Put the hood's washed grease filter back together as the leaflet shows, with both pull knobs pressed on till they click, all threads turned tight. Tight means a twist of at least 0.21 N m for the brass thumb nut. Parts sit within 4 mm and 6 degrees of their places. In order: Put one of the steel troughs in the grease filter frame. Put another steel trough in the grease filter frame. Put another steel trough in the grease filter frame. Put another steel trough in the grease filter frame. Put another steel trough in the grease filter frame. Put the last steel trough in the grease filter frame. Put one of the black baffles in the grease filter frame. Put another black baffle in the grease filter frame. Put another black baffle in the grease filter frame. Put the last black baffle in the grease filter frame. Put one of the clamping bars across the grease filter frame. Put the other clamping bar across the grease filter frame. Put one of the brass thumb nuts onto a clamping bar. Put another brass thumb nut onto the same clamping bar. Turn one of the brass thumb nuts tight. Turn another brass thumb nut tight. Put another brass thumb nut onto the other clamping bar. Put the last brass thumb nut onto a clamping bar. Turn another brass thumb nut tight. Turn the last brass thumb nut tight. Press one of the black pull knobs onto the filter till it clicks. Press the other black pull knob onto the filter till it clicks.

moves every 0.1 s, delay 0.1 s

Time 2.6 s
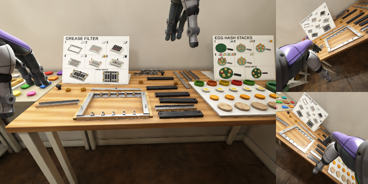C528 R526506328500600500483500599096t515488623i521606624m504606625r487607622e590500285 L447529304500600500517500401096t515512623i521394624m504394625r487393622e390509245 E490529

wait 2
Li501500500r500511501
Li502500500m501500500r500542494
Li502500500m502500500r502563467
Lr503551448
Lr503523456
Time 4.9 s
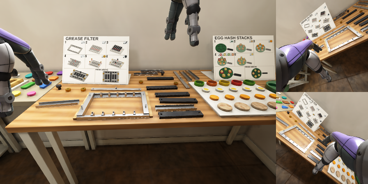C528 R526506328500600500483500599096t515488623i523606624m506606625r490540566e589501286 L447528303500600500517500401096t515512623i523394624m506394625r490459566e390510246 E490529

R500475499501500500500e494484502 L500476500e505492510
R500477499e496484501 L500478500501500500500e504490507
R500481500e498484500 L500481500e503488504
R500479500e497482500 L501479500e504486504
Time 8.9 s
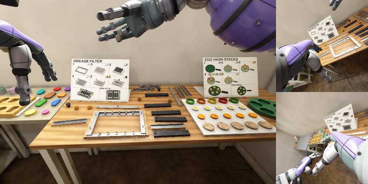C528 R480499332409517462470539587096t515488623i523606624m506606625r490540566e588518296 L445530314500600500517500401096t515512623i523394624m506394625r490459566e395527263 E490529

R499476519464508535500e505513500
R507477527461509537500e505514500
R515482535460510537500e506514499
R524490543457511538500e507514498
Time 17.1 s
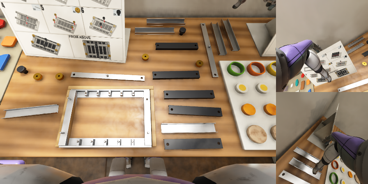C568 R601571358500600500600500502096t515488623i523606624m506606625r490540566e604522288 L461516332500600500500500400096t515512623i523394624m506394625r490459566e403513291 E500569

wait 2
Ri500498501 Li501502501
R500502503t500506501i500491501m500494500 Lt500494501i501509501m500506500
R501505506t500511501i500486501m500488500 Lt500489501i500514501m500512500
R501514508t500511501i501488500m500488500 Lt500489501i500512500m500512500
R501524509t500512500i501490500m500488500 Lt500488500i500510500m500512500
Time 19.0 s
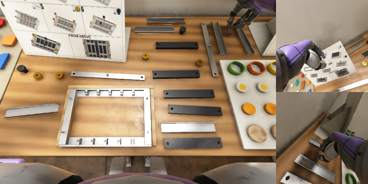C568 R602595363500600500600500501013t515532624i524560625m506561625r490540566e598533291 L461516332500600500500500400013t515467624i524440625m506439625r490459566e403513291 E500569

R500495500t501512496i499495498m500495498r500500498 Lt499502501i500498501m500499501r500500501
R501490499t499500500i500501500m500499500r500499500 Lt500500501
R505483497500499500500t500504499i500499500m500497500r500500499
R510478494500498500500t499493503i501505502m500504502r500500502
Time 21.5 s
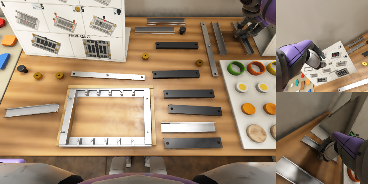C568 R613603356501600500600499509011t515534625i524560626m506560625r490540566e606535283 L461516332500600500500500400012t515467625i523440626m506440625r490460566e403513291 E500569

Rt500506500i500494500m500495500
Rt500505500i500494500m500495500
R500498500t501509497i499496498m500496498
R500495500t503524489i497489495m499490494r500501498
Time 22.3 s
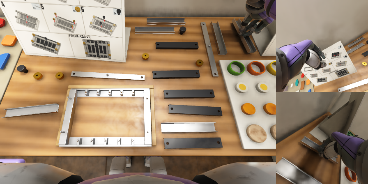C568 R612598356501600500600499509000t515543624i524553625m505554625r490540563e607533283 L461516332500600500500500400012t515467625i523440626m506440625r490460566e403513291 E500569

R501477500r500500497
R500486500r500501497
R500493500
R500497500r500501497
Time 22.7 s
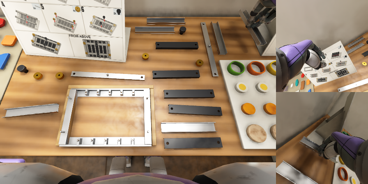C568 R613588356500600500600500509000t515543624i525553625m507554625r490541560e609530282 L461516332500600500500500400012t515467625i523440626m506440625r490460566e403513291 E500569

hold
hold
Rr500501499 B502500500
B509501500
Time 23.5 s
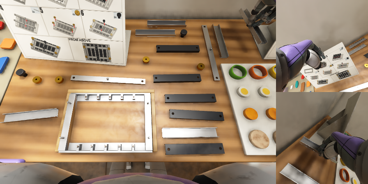C569 R613588356500600500600500509000t515543624i525553625m507554625r490543556e609529281 L461517332500600500500500400012t515467625i523440626m506440625r490460566e403513290 E500569

hold
hold
hold
hold
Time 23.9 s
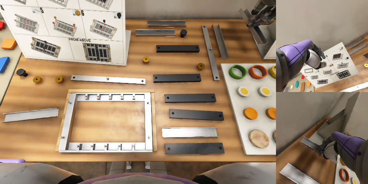C568 R613587356500600500600500509000t515543624i525553625m507554625r490543556e609529282 L461516332500600500500500400012t515467625i523440626m506440625r490460566e403513291 E500569

hold
hold
hold
R500499501
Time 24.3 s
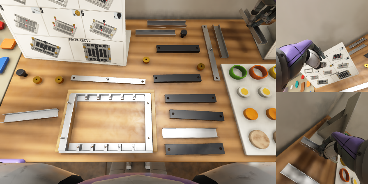C568 R613588356500600500600500509000t515543624i525553625m507554625r490543556e609529282 L461516332500600500500500400012t515467625i523440626m506440625r490460566e403513291 E500569

R500495500 L502500501
R499488499 L504500501e500494499
R496480499500498500500 L507500503e500492499
R492472499500496500500 L509500504e504493502
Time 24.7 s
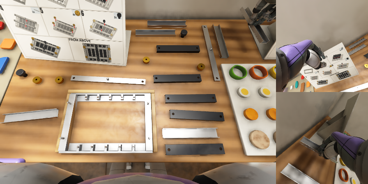C568 R612585356500600500600500509000t515543624i525553625m507554625r490543556e609529282 L462516333500600500500500400012t515467625i523440626m506440625r490460566e403512291 E500569

R485470499500493500500t507537478i493480490 L514501506e507491504
R477472498500490500500 L518501508e509489505
R469476497499486499500 L521502510e512486506
R463479496500483499500 L522502510e512487506
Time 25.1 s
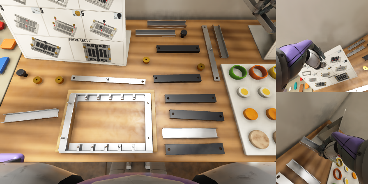C568 R606573356501600500598499519000t515543624i525553625m507554625r490543556e610524281 L468517335500600500500500400012t515467625i523440626m506440625r490460566e406508293 E500569

R458485495500480500500 L522503510e513487506
R453489495500478500500 L524503511e514486506
R449494495500477500500 L524505512e517492509
R445497495500475500500 L525507512e520497511
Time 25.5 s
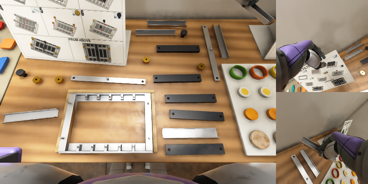C568 R588566354502600501588498547000t515543624i525553625m507554625r490543556e610522281 L478518340500600500500500400012t515467625i523440626m506440625r490460566e412501295 E500569

R445499494500475500500 L525509511500501500500
R446499494500475500500 L524508511
R446500492500475500500e490499511 L522509510
R446500490500475500500e489498511 L520510509
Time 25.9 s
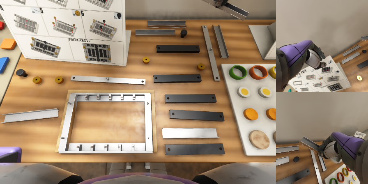C568 R564565351502600502565497576000t515543624i525553625m507554625r490543556e607522285 L489521345500600499499499400012t515467625i523440626m506440625r490460566e421501300 E500569

R447500486500475500500e490499510 L520511509
R448500482500475501500e489500510 L520512510
R451501478500475501500e490501509 L520515509
R452500475501475500500e489500509 L520516509
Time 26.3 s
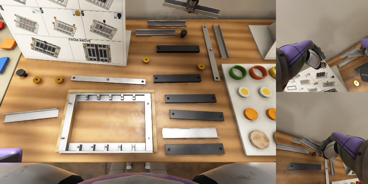C568 R541565345502600503532496595000t515543624i525553625m507554625r490543556e602521290 L498526349500600499499499400012t515467625i523440626m506440625r490460566e429502303 E500569

R454500471501475500500e488500509 L519517509
R457500468500475501500e491501507 L517517508
R459500465500475501500e489501508 L516520507
R461500464500476501500e487500509 L516519507501501500500
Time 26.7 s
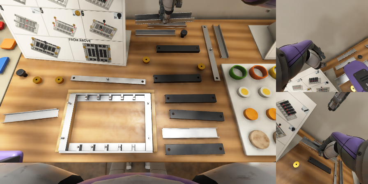C568 R520565333500600505493495600000t515543624i525553625m507554625r490543556e597521294 L506534353500600499499499400012t515467625i523440626m506440625r490460566e436506306 E500569

R461500461500475501500e486500509 L514521506
R462499460501475501500e484500510 L513521506
R463500460500475501500e481501511 L512522506
R463501461500475500500e478501513 L511523505
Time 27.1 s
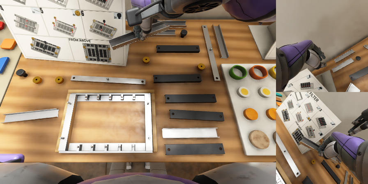C568 R502565316498600506457494590000t515543624i525553625m507554625r490543556e590521298 L513542356500600500498500400012t515467625i523440626m506440625r490460566e441510308 E500569

R463500461500475501500e474501512 L509522504
R463500461500475501500t507537478i493479489e472502512 L508525504
R462501460500474501500e468502512 L508526504
R463503461500475501500e465503511 L508527503
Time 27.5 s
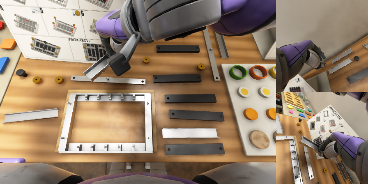C568 R486565299495600505427493568000t516543624i525553625m507554625r490543556e579521304 L517553358500600500498500400012t515467625i523440626m506440625r490460566e445515309 E500569

R464506463500476501500e465506510 L507526503
R466510464500477501500e465508508 L505526502
R468513467500479501500 L504527502e503520500
R472515471500482501500 L504527502e503520499
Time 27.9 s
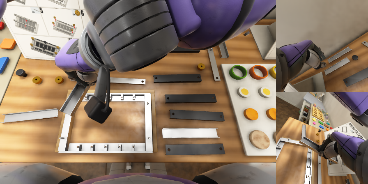C568 R470568282493600503407493536000t516543624i525553625m507553625r490543556e563523308 L520564359499600500498500400012t515467625i523440626m506440625r490460566e448521310 E500569

R476519475499484501500 L503527501e502516499
R479524478499486501500 L502526501e501514499
R483528482500488501500 L502524501e501513499
R486530487500491501500 L501520500e501510499
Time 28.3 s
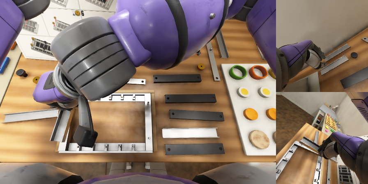C568 R459576270492600501401492511000t516543624i525553625m507554625r490543556e550529309 L521577360500600500498500400012t515467625i523440626m506440625r490460566e449529309 E500569

R490532491500494501500 L500517500
R494531494500496500500 L500514500
R498523497500498500500 L500508500
R500515499 L500505500
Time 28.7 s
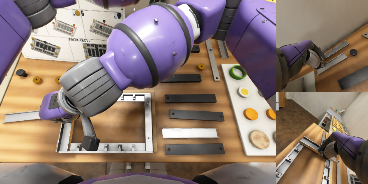C568 R454590266492600500400492501000t516543624i525553625m507553625r490543556e545539307 L522584360500600500498500400012t515467625i523440626m506440625r490460566e450533309 E500569

R500507499
R500502500
hold
hold
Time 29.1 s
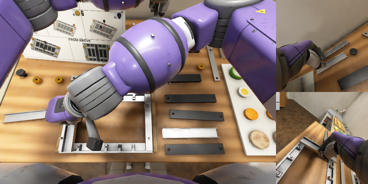C568 R454594265491600500400491500000t516543624i525553625m507553625r490543556e545542307 L521585360500600500498500400012t515467625i523440626m506440625r490460566e450534309 E500569

R500500500500501500500
R501501501500502500500
R501504501500502500500
R502508500500502500500
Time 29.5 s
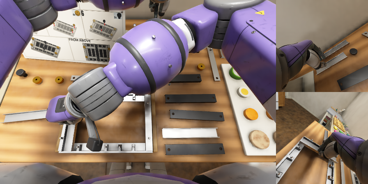C568 R454595265491600500400491502000t516543624i525553625m507553625r490543556e546543307 L522585360500600500498500400012t515467625i523440626m506440625r490460566e450534309 E500569

R501510500
R500511500
R500510500
R500507501
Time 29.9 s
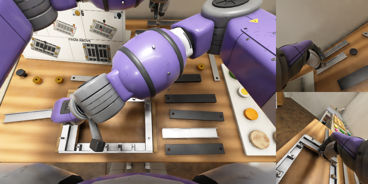C568 R454599265491600500400491503000t516543624i525553625m507553625r490543556e546546306 L521585360500600500498500400012t515467625i523440626m506440625r490460566e450534309 E500569

R500505500
R500504500
R500503500
R500502500
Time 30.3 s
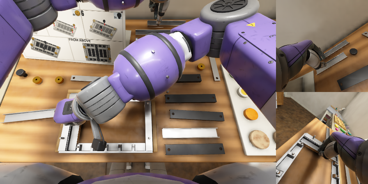C568 R454601265491600500400491503000t516543624i525553625m507553625r490543556e547548305 L521585360500600500498500400012t515467625i523440626m506440625r490460566e450534309 E500569

hold
hold
Rt505529485i495484492m498485491
Rt502510497i498494498m499495498
Rt500499500i500501500m500501500
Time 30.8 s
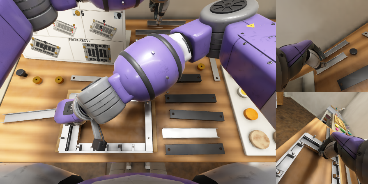C568 R454602265491600501400491503000t516543624i525553625m507554625r490543556e547548305 L521585360500600500498500400012t515467625i523440626m506440625r490460566e450534309 E500569

Rt500499500
Rt500499499i500502499m500502499
Rt500499499i500502499m500502499
Rt500494500i500506500m500506500r500499501
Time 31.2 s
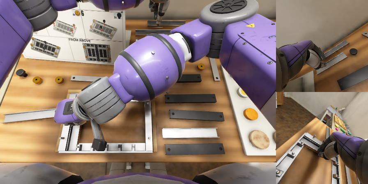C568 R454602265491600501400491503000t515540624i525555625m507556625r490543556e547548305 L521585360500600500498500400012t515467625i523440626m506440625r490460566e450534309 E500569

Rt500493500r500499505
Ri499503501m500503501r500498506
Rt500498500i499501500r500498506
Rm499501501r500499505
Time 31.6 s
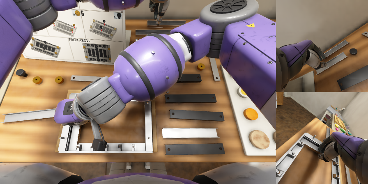C568 R454601265491600501400491503012t515533624i525560625m507560625r490541560e547548305 L521585360500600500498500400012t515467625i523440626m506440625r490460566e450534309 E500569

R500498500
R500494500
R500488500r500500501e499490503
R502482500e500485505
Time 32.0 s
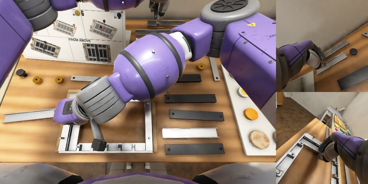C568 R454600266491600501400491503013t515533624i524560625m506561626r490540565e547548305 L522585360500600500498500400012t515467625i523440626m506440625r490460566e450534309 E500569

R506476503e505481506
R511474507e512479506
R520477511e524479505
R528483515e536480503
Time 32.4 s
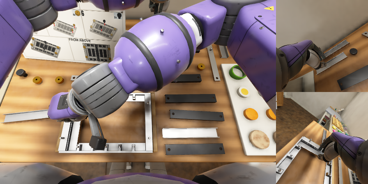C568 R457591267491600501400491503013t515533624i524560625m506561626r490540566e549540307 L522585360500600500498500400012t515467625i523440626m506440625r490460566e450534309 E500569

R535490519e546482499
R539496521e551484493 L501499500
R541499523e554483489 L500495500
R541500523e553482485 L500490499
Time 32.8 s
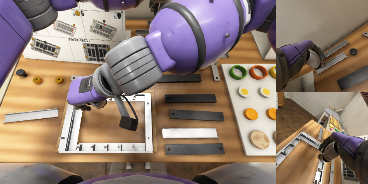C568 R472586275491600501400491503013t515533624i524560625m506561626r490540566e568532307 L522585360500600500498500400012t515467625i523440626m506440625r490460566e450534309 E500569

R541501523e551483480 L498481496500502500500
R542500523e548481476 L496473492500503500500
R542500523e543478474 L493472486500506500500
R542500523 L490475479500508500500
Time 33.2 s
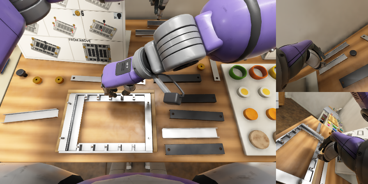C568 R490586285491600501400491503013t515533624i524560625m506561626r490540566e590524298 L521577358500600500496500400012t515467625i523440626m506440625r490460566e447530309 E500569

R540500523 L486478473499511500500
R540500523500501499500 L483483467499513500500e468490494
R540501525500504499500 L479488461499516500500
R539501527500508499500 L475492457499518500500
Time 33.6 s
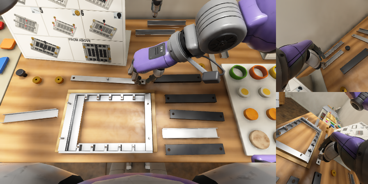C568 R508585295491600501401491504013t515533624i524560625m506561626r490540566e607517284 L515568347500600501480501402012t515467625i523440626m506440625r490460566e435525308 E500569

R536500530500513499500 L469497458499518500500
R533500533499518498500 L464499460499519501500
R528500536499522498500e508497488 L462500463499519501500e449498470
R524500540500525498500e503495494 L459500466499519500500e447497463
